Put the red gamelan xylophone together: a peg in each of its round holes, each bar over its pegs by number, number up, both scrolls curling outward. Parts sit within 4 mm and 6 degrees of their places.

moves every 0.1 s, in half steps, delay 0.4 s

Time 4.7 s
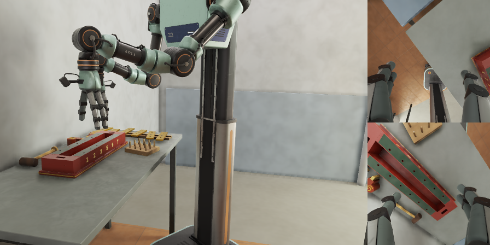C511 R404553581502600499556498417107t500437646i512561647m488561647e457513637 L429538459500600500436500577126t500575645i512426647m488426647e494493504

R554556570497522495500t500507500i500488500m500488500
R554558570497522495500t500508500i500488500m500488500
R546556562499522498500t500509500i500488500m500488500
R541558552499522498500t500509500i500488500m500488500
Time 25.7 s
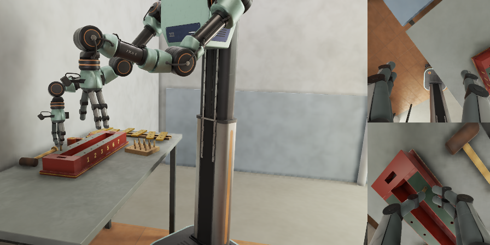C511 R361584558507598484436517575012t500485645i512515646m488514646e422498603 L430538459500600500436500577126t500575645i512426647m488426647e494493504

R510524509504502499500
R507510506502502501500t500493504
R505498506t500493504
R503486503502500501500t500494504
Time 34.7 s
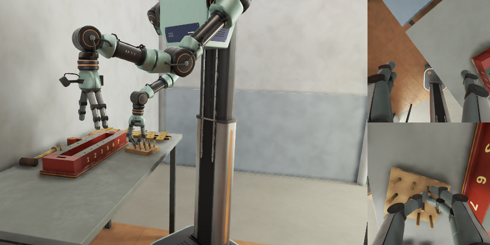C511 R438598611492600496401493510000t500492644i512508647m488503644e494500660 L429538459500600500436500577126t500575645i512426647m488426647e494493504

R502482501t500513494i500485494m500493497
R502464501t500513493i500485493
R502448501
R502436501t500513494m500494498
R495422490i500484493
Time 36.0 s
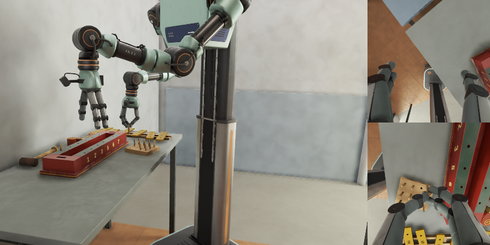C511 R428571598492600495401492510000t500493644i512508647m488500644e488504658 L429538459500600500436500577126t500575645i512426647m488426647e494493504

R438496415
R436498412
R439500417
R439502417
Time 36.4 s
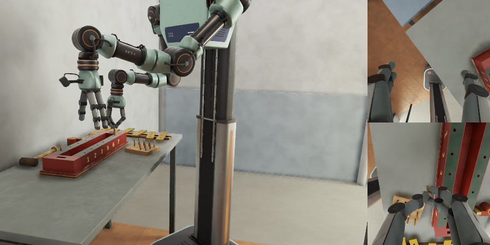C511 R414569580492600496401493510000t500493644i512508647m488500644e479514634 L429538459500600500436500577126t500575645i512426647m488426647e494493504

R443508425
R455520441
R469530457
R485528479
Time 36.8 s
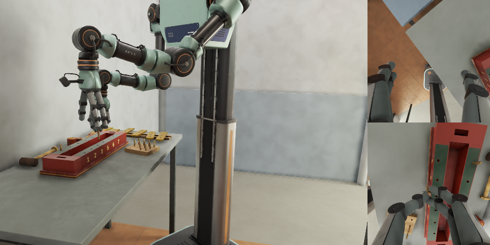C511 R400570561492600496401493510000t500493644i512508647m488500644e466516614 L429538459500600500436500577126t500575645i512426647m488426647e494493504

R497522495
R501516502
R503510505i500483492m500494497
R503506505
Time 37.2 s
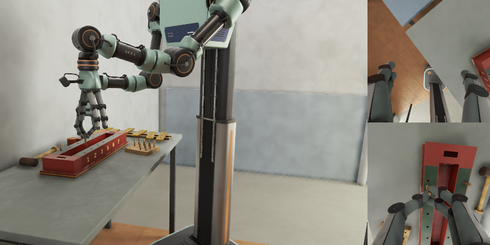C511 R392575551492600496401493510000t500493644i512508647m488500644e458514605 L429538459500600500436500577126t500575645i512426647m488426647e494493504

R503506505
R501504502
R501502502
hold
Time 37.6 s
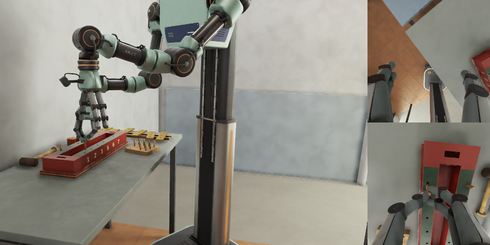C511 R392578551492600496401492510000t500493644i512508647m488500644e458514605 L430538459500600500436500577126t500575645i512426647m488426647e494493504

hold
R502498501
hold
hold
hold
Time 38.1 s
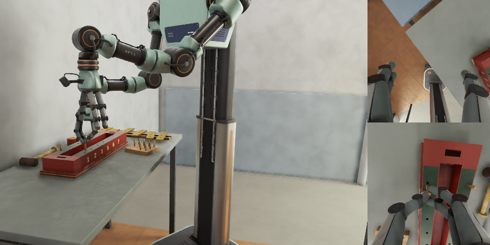C511 R392579552492600496401493510000t500493644i512508647m488500644e458514606 L429538459500600500436500577126t500575645i512426647m488426647e494493504

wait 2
R501502496496500505500
R502506494495500509500
R503506497496500507500
R501504496496500505500
R501506498
R502506501
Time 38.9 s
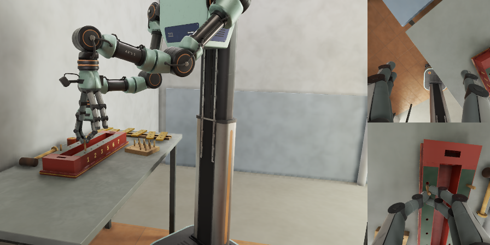C511 R392580551490599494401490510000t500493644i512508647m488500644e460514606 L429538459500600500436500577126t500575645i512426647m488426647e494493504

R501506502
R503506503
R503506503
hold
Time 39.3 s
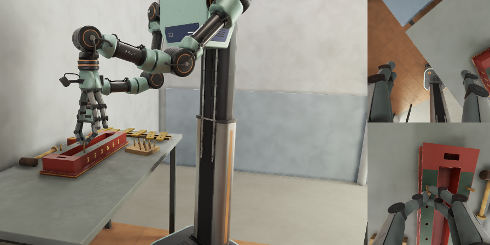C511 R392581550487599492401488510000t500493644i512508647m488500644e460514606 L430538459500600500436500577126t500575645i512426647m488426647e494493504

hold
R501502502t500509496i500486494m500496498
R502498501t500503499i500495498m500498499
Rt500499500i500501500m500501500
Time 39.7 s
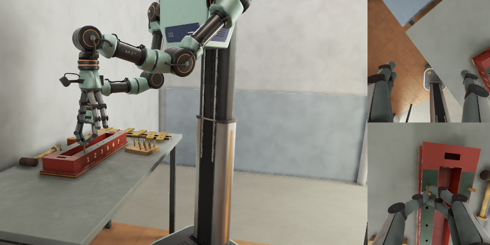C511 R392582550486599492401487510000t500493644i512508647m488500644e460514606 L430538459500600500436500577126t500575645i512426647m488426647e494493504

Rt500498500i500502500m500502500
Rt500497500i500503500m500503500
Rt500496500i500504500m500505500
R502494501t500493500i500505499m500510501
R502490501t500496500m500510502
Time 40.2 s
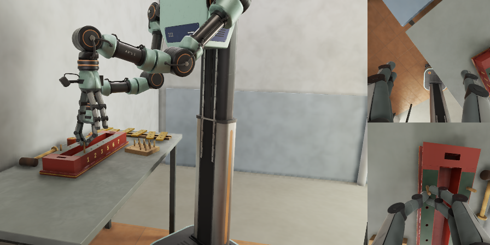C511 R392582550487599492401488510000t500491645i512510647m488501644e461514606 L429538459500600500436500577126t500575645i512426647m488426647e494493504

R501478502500498494500i500502500m500508502
R499468504500498487500t500499501m500505502
R492470500497498480500m500503501
R484480497497498474500
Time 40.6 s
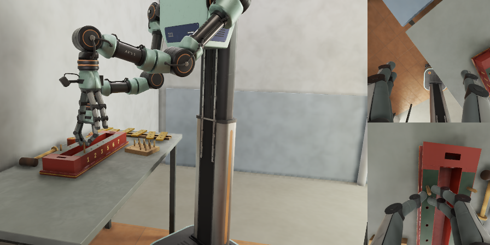C511 R392581550487599492401488510008t500486645i512514646m488508645e461514606 L429538459500600500436500577126t500575645i512426647m488426647e494493504

R478492496498498472500
R479500494497498474500
R487504496497498480500
R496506501499500489500
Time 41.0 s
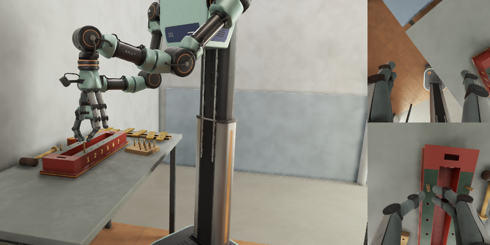C511 R391576550498600491400499509014t500484646i512515647m488514647e452513606 L430538459500600500436500577126t500575645i512426647m488426647e494493504

R503510503
R505514504500500500500
R505518504
R505524506502500501500
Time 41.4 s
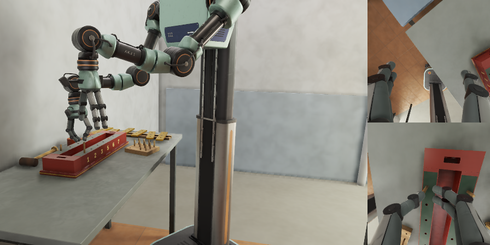C511 R388577549515598490401516507014t500484646i512515647m488515647e442510604 L429538459500600500436500577126t500575645i512426647m488426647e494493504

R506530508
R505530506
R504530507t500497502
Rt500495503
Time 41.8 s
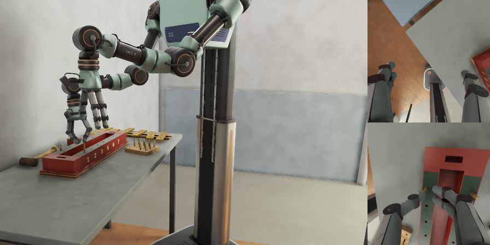C511 R388579549515598489402516508013t500485645i512515647m488515647e441509604 L430538459500600500436500577126t500575645i512426647m488426647e494493504

Rt500493505
Rt500492505
Rt500491506
Rt500489506
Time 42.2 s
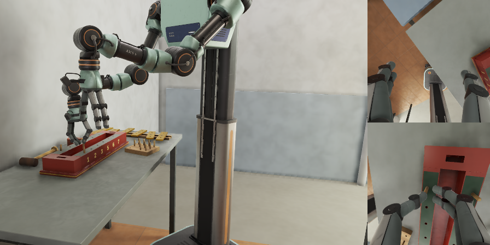C511 R388580549515598490402516508009t500489642i512515647m488515647e441509603 L430538459500600500436500577126t500575645i512426647m488426647e494493504

R508526507t500488506
R508528507t500488506
Rt500487506
Rt500487506
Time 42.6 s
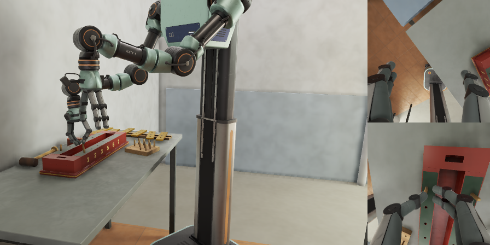C511 R388580549515598489402516508009t500489643i512515647m488515647e440509603 L430538459500600500436500577126t500575645i512426647m488426647e494493504

hold
Rt500493503
R508524509t500495502
R506528508
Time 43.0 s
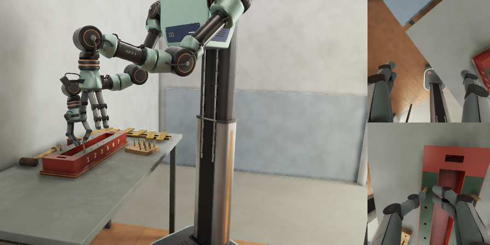C511 R388581549516598490402517508016t500482646i512515647m488515647e440509603 L430538459500600500436500577126t500575645i512426647m488426647e494493504

R506532508t500496502
R506534508t500497502
Rt500498502
Rt500498502
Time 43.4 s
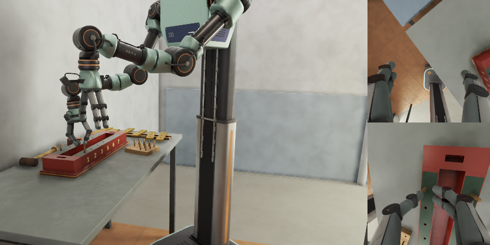C511 R388581549516598489402517508017t500480647i512515647m488515647e440509603 L430538459500600500436500577126t500575645i512426647m488426647e494493504

Rt500499502
hold
R507536511t500500502
R509540513505500504500t500501502
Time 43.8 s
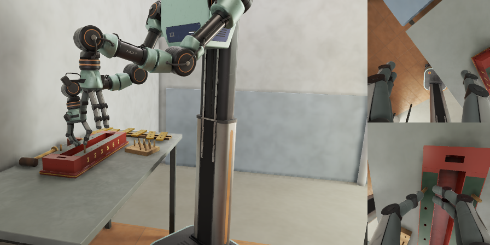C511 R388581549516598489402517507017t500481646i512515647m488515647e439508603 L430538459500600500436500577126t500575645i512426647m488426647e494493504

Rt500501501
hold
R506526508
Rt500499502
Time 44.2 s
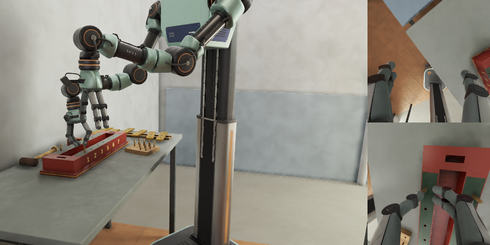C511 R388583549516598490402517508015t500483646i512515647m488515647e440508602 L430538459500600500436500577126t500575645i512426647m488426647e494493504

hold
R503526505
R499530504
hold
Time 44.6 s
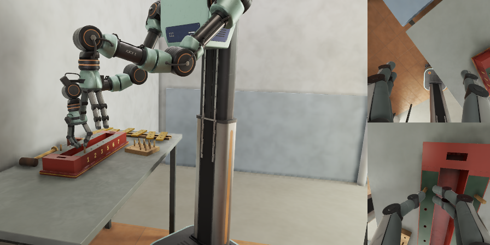C511 R388584550516598491402517508013t500485645i512515647m488515647e440509602 L430538459500600500436500577126t500575645i512426647m488426647e494493504

hold
hold
R504530507
R504532507
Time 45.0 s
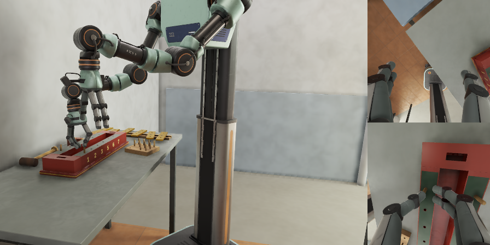C511 R388584549516598491402517508013t500485645i512515647m488515647e439508602 L430538460500600500436500577126t500575645i512426647m488426647e494493504

R506534508
Rt500498503
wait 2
R504520507501500502500
R503508505499500502500
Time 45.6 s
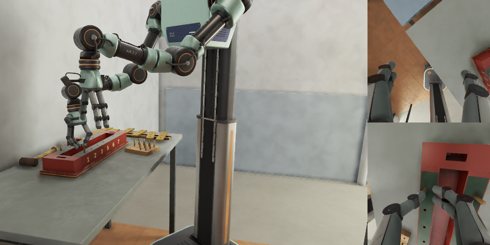C511 R388584549516598490402517507013t500485645i512515647m488515647e439508602 L430538459500600500436500577126t500575645i512426647m488426647e494493504

R501498502
R501486502
R505470504
R511458512t500500499
R530466540500498506500t500501498
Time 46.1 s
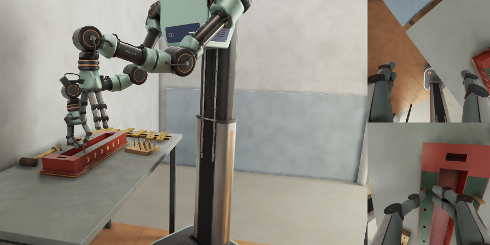C511 R387583549516598490402517507014t500484647i512515647m488515647e440509603 L429538459500600500436500577126t500575645i512426647m488426647e494493504

R546480570500496508500
R559492591502494509500
R559498595502494509500
R561500597502494509500
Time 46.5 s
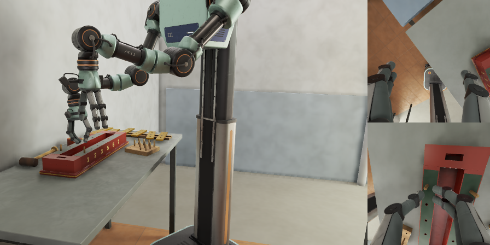C511 R390577553514599490401515507014t500483647i512515647m488515647e444511608 L429538459500600500436500577126t500575645i512426647m488426647e494493504

R561500597502494509500
R561500595502494507500
R561500595502494507500
R563500596502496509500
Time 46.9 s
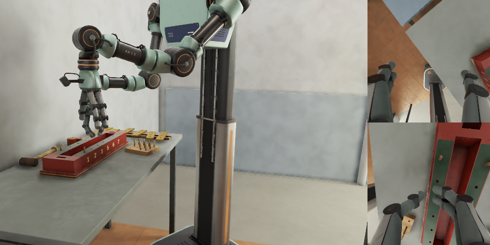C511 R402576573507599491400508503014t500484646i512515647m488515647e459515629 L429538460500600500436500577126t500575645i512426647m488426647e494493504

R563500596502496509500
R561502595502494509500
R561504595502494509500
R560512591502494509500
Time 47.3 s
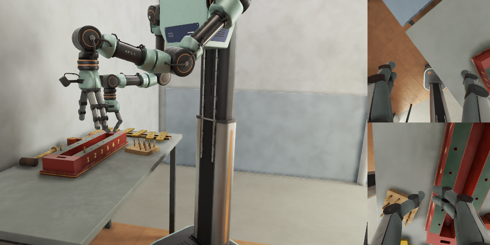C511 R415576594501600493400501499014t500484646i512515647m488515647e471508654 L429538459500600500436500577126t500575645i512426647m488426647e494493504

R553522581502494509500
R543538565500496506500
R532550547
R518550524
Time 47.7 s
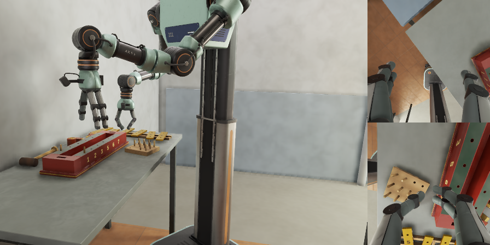C511 R428577614495600494400495494014t500484646i512515647m488515647e477492677 L429538460500600500436500577126t500575645i512426647m488426647e494493504

R508542509
R502524501
R501508498
hold
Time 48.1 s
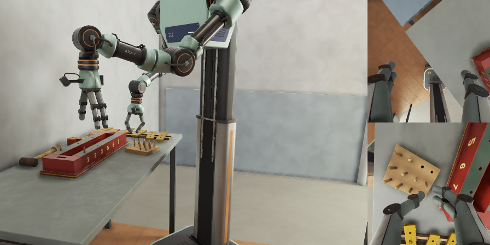C511 R435587624492600494401492493014t500484646i512515647m488515647e482487680 L429538460500600500436500577126t500575645i512426647m488426647e494493504

hold
hold
R502508499
R503518497
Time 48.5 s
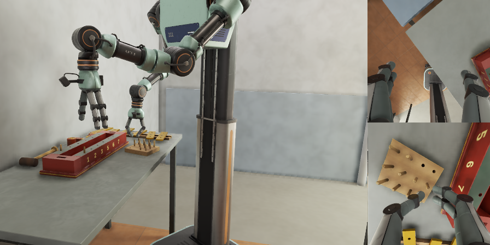C511 R435590624492600494401492493014t500484646i512515647m488515647e484489678 L429538459500600500436500577126t500575645i512426647m488426647e494493504

R503524497
R502522499
R502520501
R502516501
R502510501
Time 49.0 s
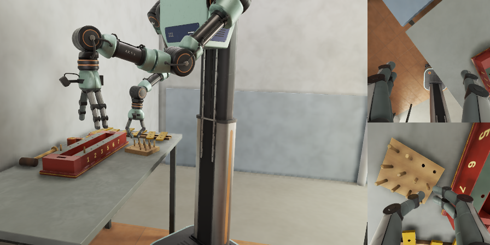C511 R435593624493600494401492493014t500484646i512515647m488515647e485491675 L429538459500600500436500577126t500575645i512426647m488426647e494493504

R502504501
hold
hold
hold
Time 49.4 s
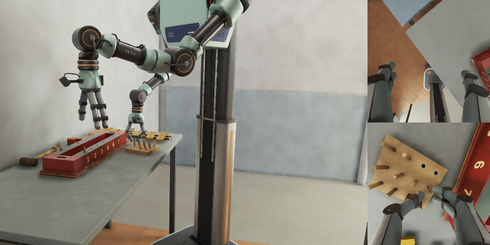C511 R435597624493600494401492493014t500484646i512515647m488515647e486493673 L429538459500600500436500577126t500575645i512426647m488426647e494493504

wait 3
Rt500506500i500495500m500495500
R500498500
Rt500506500i500494500m500495500
Rt500506500i500494500m500495500
Rt500506500i500494500m500495500
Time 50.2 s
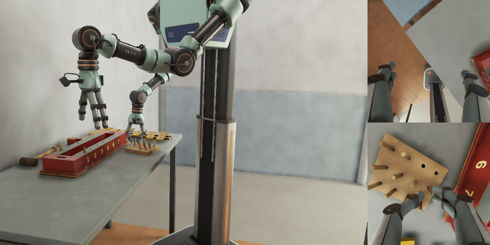C511 R435598624492600494401492493012t500485646i512514647m488514647e486493673 L429538459500600500436500577126t500575645i512426647m488426647e494493504

Rt500502499i500498499m500497500
Rt500504498i500496498m500498499
Rt500507496i500493496m500497498
Rt500508496i500492497m500496498
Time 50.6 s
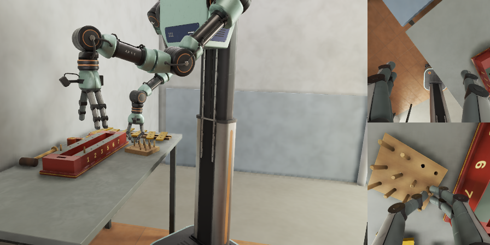C511 R435598624492600494401492493000t500491647i512510648m488507647e486494673 L429538459500600500436500577126t500575645i512426647m488426647e494493504

Rm500497498
Rt500508497i500491497m500497499
Rt500507497m500498499
Ri500490496
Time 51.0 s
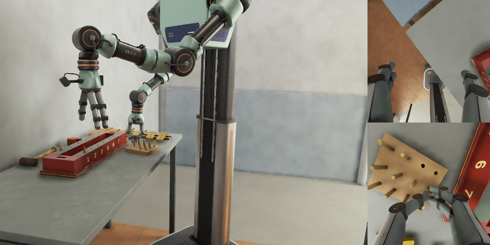C511 R435598624492600494401492493000t500493645i512510647m488504645e486494673 L429538459500600500436500577126t500575645i512426647m488426647e494493504

hold
hold
Rt500511495i500487495m500495498
R502496501t500515492i500484492m500492496
R502482501
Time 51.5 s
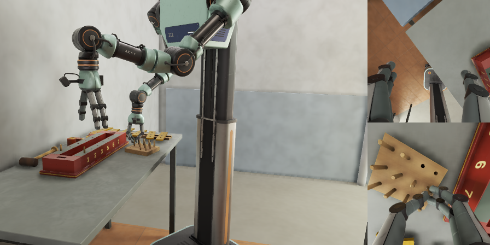C511 R435598624492600494401492493000t500493645i512510647m488503645e486494673 L429538459500600500436500577126t500575645i512426647m488426647e494493504

R502466501t500515492i500483492
R502448501
R501436498500504500500
R494424492500506500500
R482416484500506500500
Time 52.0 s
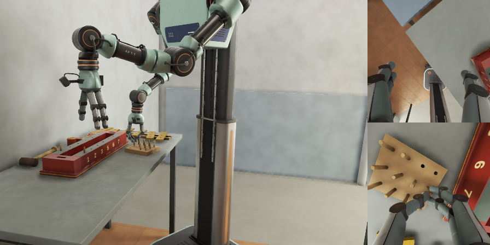C511 R434595624492600494401492493000t500494645i512509647m488501644e485492675 L429538459500600500436500577126t500575645i512426647m488426647e494493504

R461426470500508500500
R445444454500510500500
R428460441500510500500
R421474437500508500500
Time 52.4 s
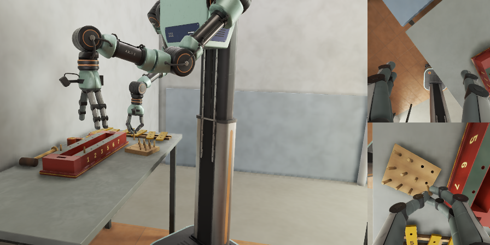C511 R433581623492600494400492495000t500494645i512509647m488501644e477483683 L430538459500600500436500577126t500575645i512426647m488426647e494493504

R421486435500508500500
R419492434500508500500
R419496434500508500500
R418498434500508500500
